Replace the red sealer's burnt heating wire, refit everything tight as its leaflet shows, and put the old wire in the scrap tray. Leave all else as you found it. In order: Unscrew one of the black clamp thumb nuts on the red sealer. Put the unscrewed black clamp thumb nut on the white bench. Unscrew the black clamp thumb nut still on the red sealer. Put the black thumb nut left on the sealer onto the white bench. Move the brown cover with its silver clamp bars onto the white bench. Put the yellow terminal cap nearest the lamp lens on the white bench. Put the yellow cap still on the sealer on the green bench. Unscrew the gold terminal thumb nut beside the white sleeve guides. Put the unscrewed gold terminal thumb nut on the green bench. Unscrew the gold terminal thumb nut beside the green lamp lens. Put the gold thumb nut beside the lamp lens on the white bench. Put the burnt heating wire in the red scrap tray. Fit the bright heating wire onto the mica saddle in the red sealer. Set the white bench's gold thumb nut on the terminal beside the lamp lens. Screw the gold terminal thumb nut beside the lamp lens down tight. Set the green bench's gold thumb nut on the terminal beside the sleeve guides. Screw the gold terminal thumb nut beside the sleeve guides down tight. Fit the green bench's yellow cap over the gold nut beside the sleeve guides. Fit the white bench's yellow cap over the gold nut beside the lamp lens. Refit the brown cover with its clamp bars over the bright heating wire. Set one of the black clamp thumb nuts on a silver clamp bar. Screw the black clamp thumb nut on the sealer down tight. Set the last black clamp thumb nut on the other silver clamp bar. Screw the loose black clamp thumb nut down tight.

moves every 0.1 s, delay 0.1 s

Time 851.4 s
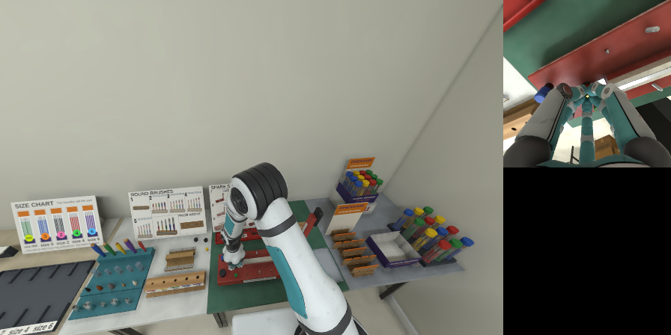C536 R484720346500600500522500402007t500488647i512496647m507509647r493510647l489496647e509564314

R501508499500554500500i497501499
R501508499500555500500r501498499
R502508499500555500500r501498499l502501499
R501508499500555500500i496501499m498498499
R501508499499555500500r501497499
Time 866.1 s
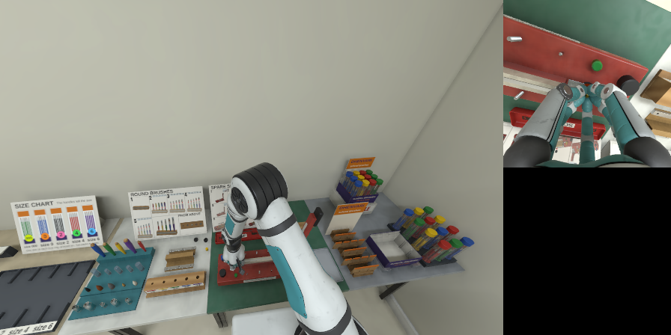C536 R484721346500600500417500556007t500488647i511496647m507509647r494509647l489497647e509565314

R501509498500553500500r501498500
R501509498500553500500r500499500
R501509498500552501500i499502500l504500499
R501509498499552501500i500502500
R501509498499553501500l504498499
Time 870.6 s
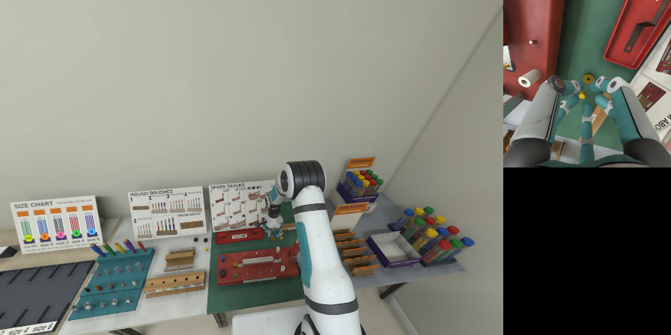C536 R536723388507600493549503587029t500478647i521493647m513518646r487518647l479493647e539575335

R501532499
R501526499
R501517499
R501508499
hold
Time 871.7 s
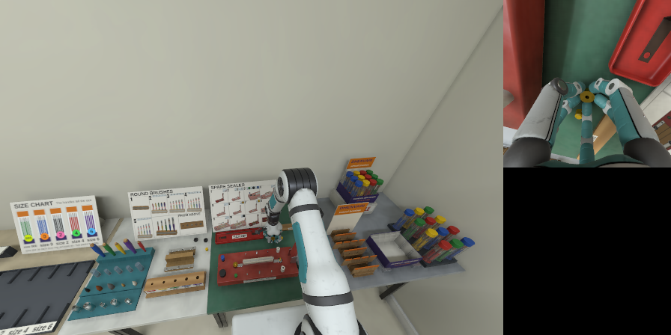C536 R536736388507600493549502587023t500481647i517494647m511516647r488516647l482494647e539586341

Rt500507496i491503495m495493495r506492495l509503495
Rt500512493i485504491m491487491r510487491l515505491
R501495500t500514492i482506489m489484489r511484488l518505489
R501489500
R500482499
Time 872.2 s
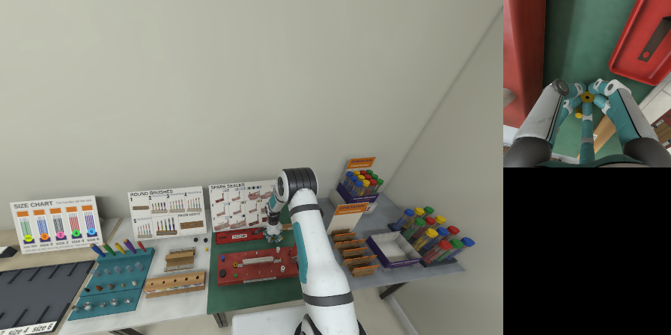C537 R536735388507600493549502587019t500483647i516495646m510515646r490515646l484495646e539585340

R500478499r509485490l516506490
R501478500
R501482499
R501489499
hold
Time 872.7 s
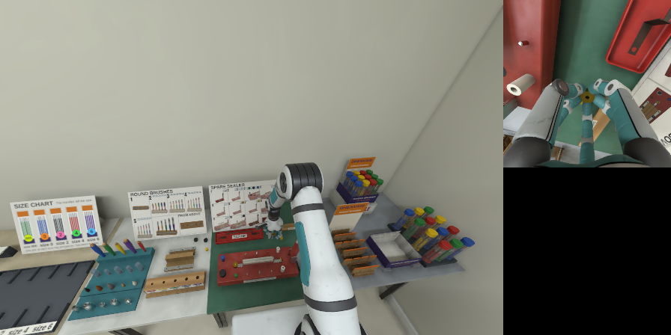C536 R536725388507600494549502587019t500483647i516495646m510515646r490515646l484495646e539578337

hold
hold
R501487498500495500500
R501474495500489500500
R502464485501483500500
R504463475501477501500
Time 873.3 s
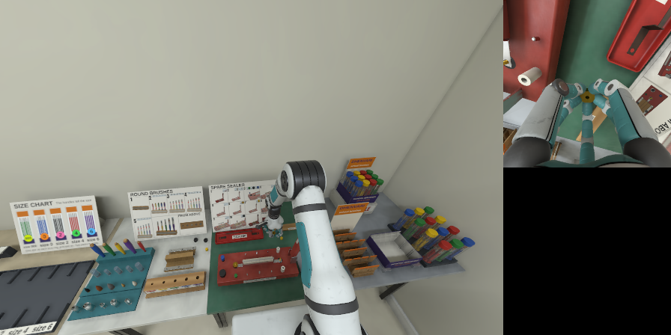C537 R536720387507600494542502591019t500483647i516495646m510515646r490515646l484495646e539573333

R506472464500474501500
R507483455499473500500m491484490
R507492451499473499500
R507498451500474500500
R506504455500476500500
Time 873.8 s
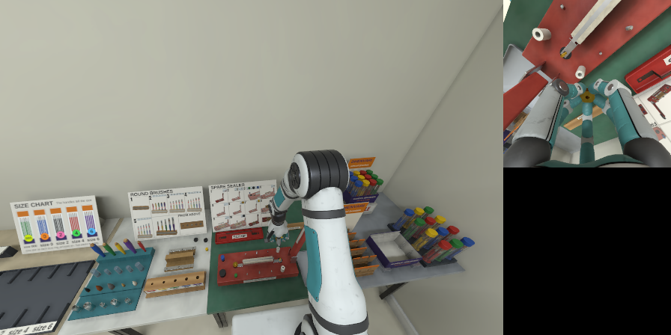C536 R539708368509600499496502600019t500483647i516495646m510515646r490515646l484495646e541557318

R506509463499479499500i482506489r508484490l515506491
R504514478499485499500
R502516491499491500500
R501511497
hold
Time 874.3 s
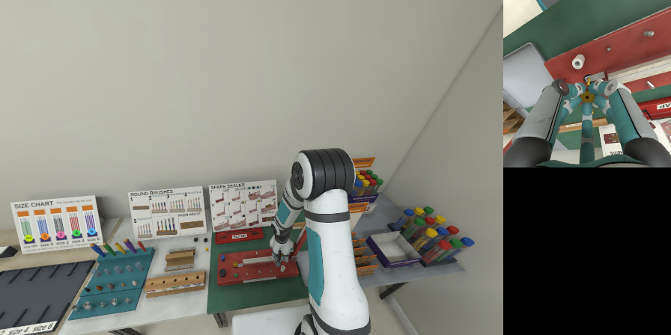C536 R541713353509600501463503593019t500483647i516495646m510515646r490515646l484495646e541555317

hold
R501499499501500500500
R500499500
R500499500
hold
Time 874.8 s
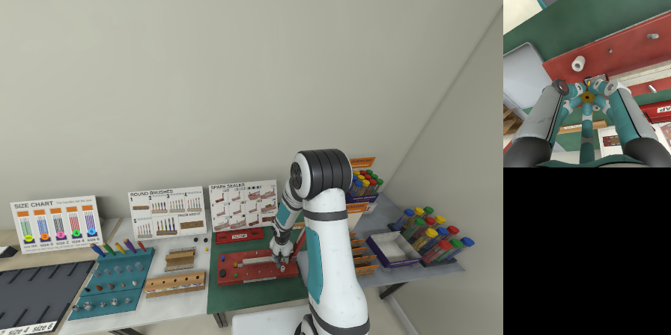C536 R541714352509600501462502593019t500483647i516495646m510515646r490515646l484495646e540556318

hold
R502502499
R502504498
R501506498
R501506499
R501505500
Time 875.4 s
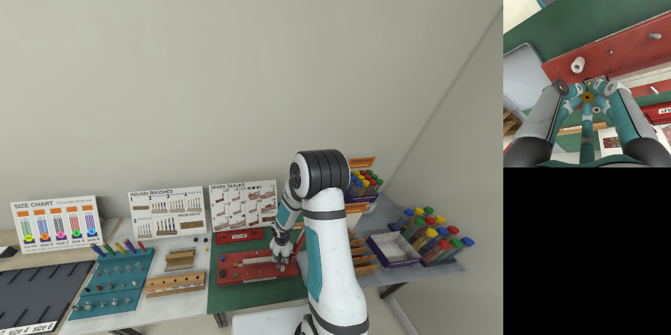C536 R541716352509600501462502593019t500483647i516495646m510515646r490515646l484495646e540557319

R501505499
Rt500514492i483507489r507484491l515505491
hold
hold
hold
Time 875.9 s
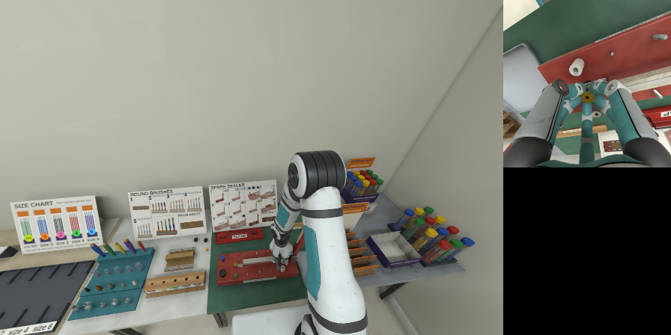C536 R541718352509600501462502593019t500483647i516495646m510515646r489514646l484495646e540559321

R501504499500500498500
R500508499501500495500m492483489r509484490
R500510499501500494500
R500509499501500495500
R501505499
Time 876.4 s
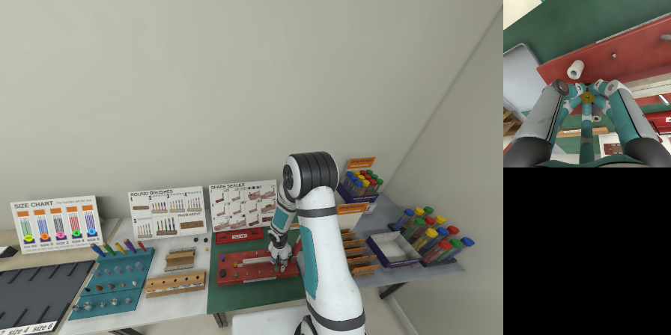C536 R541721352515599502463504593019t500483647i516496646m510515646r489514646l484495646e537561323

R501501499500500499500
Ri483505490m493483490l516507490
hold
Rt500510494i487504493m495487493r507488493l512505493
Rt500504498i496502498m498495498r503496498l504502498
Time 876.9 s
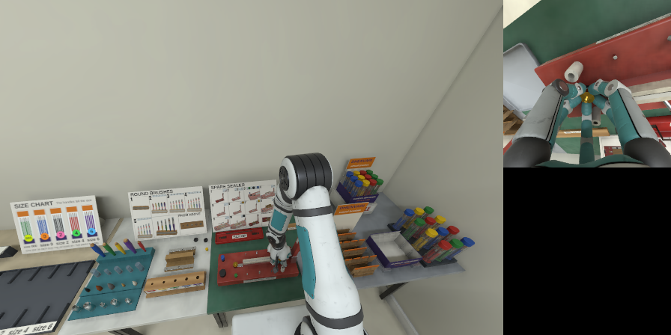C536 R541723352517598502463504593019t500483647i515495646m509515646r489514647l483495646e536563324

Rt500499500i500501500m500501500r499500500l500499500
Ri501500500
Rt500499500m501500500r500500499l500500499
Ri501500499m501500499r500500499l499500499
Rt500498499i502499499m501501499r499501499l498499499
hold
R501498500t500499500m501501500r499501500l499500500
R501492500m501500500
R501487500i500500501m500499500r500499500l498500501
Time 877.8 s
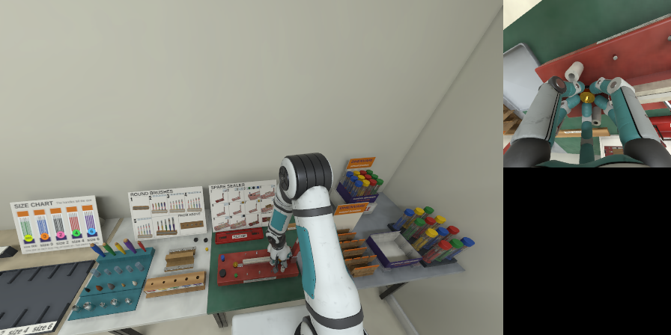C536 R541723352518598502463505593026t500480646i519495645m511518645r487517646l481494646e536563324

R501490500t500499500l499500501
Rm500499501r501500500
R500499499i500499500r501500500
Ri501499500
R501499499t500502500i499500500m500499500r501499500l502501500
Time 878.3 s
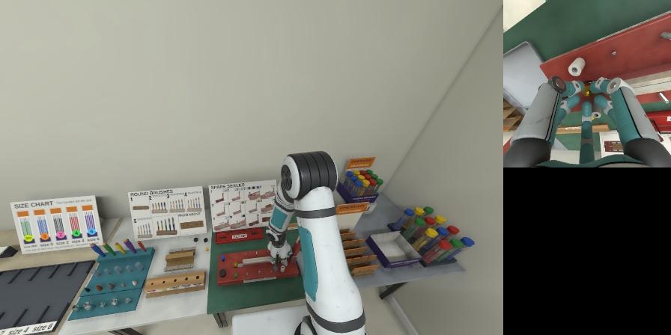C536 R541719352518598502463504593026t500479647i519494646m512517646r487517646l480493647e536560322

R502499499499497501500t500506500i496501501m498496500r503496500l505502500
R502499499499494502500t500509500i492502501m496494500r505494500l505502500
R501499500499493502500t500505500i495501500m497496500r503496500l506502500
R501500499498493502500t500505500i494502500m497496500r503496500l506502500
R501500499498493502500t500501499i497501499m499499499r501499499l502500499
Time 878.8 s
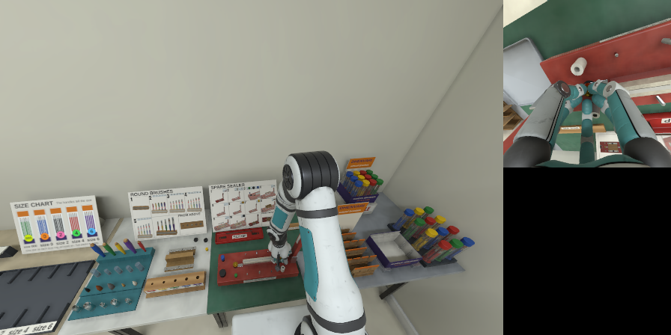C536 R541719352516599502456505590014t500486647i514495647m509513647r491512647l485495647e537560321

R501499500499493502500t500504498i494502497m497496497r503496497l505501497
R501499500499493503500t500502500i498501499m499499500r501499500l503501499
R502499499498492503500t500501500i498501499m500499500r500499500l501500500
R502499499498492502500t500502499i495501498m498497499r502497499l504501498
R501499499499493502500t500503498i494502497m497496498r503496498l505501497
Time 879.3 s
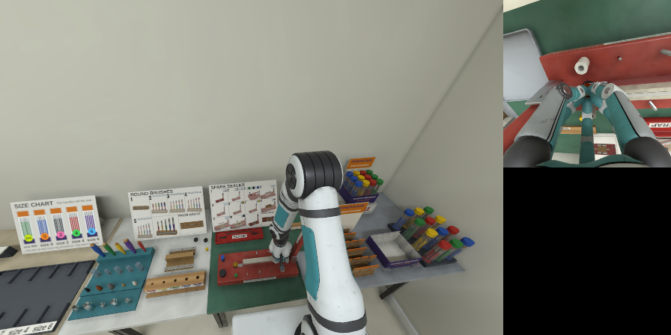C536 R541719352511599501444506583009t500489647i511497647m508511646r492511646l488496647e539560322

R501500499499493502500
R501500499499493502500
R501499500499493502500
R501500500499493502500
R501504499
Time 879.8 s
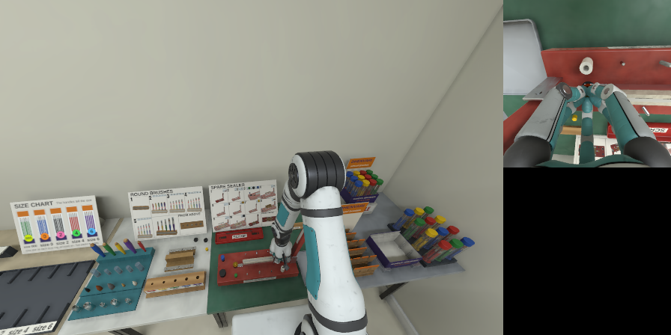C536 R541719352508600500433506574007t500489646i510497646m507510646r493509646l489497646e541560322

R501509499500502501500
R501507500501521500500
R501506500503541500500
R501506500504550499500m499498499
R502506500504552499500
